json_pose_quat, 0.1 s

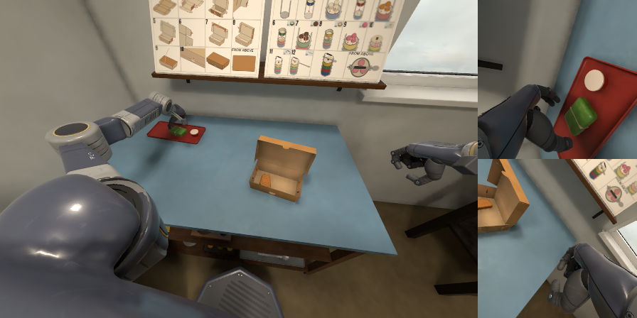R 550 -251 212, 5 -7 -100, 79 61 0, 10, tips 17 29 106, 18 65 108, 6 43 74, -10 40 66, -21 39 59. L 582 654 75, -2 50 -87, -100 -3 1, 72, tips 15 -3 125, 24 -90 125, 6 -90 126, -10 -40 66, -22 -39 59. Base. Head 27 48. Camera 104 37 573, 60 30 -74, 45 -89 0
{"right": {"position": [0.550, -0.251, 0.212], "rotation": [0.039, 0.443, 0.896, -0.019], "gripper": 0.010, "thumb": [0.017, 0.029, 0.106], "index": [0.018, 0.065, 0.108], "middle": [0.006, 0.043, 0.074], "ring": [-0.010, 0.040, 0.066], "little": [-0.021, 0.039, 0.059]}, "left": {"position": [0.582, 0.654, 0.075], "rotation": [0.176, -0.694, 0.673, 0.187], "gripper": 0.072, "thumb": [0.015, -0.003, 0.125], "index": [0.024, -0.090, 0.125], "middle": [0.006, -0.090, 0.126], "ring": [-0.010, -0.040, 0.066], "little": [-0.022, -0.039, 0.059]}, "base": [0.000, 0.000, 0.000], "head": [0.470, 0.836]}

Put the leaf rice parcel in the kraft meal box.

{"right": {"position": [0.551, -0.251, 0.212], "thumb": [0.018, 0.030, 0.106], "index": [0.017, 0.064, 0.107]}, "left": {"position": [0.582, 0.654, 0.073], "rotation": [0.178, -0.694, 0.672, 0.186], "little": [-0.021, -0.039, 0.059]}, "head": [0.468, 0.836]}
